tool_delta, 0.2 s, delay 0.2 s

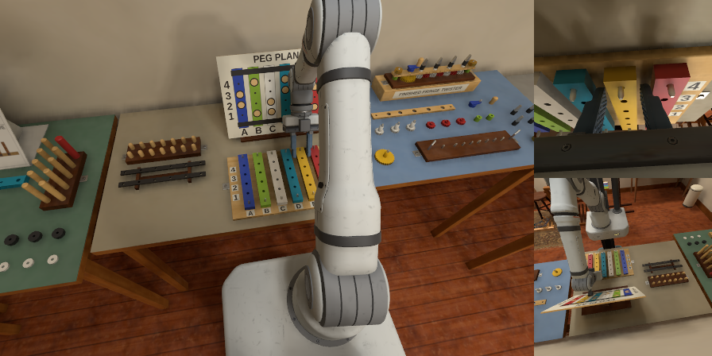R 111 654 532, 4 82 -57, 99 5 14, 37. Base. Camera 675, 0 83 55, 100 0 0

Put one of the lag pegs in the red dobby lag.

R488478476500503500487 B500500500
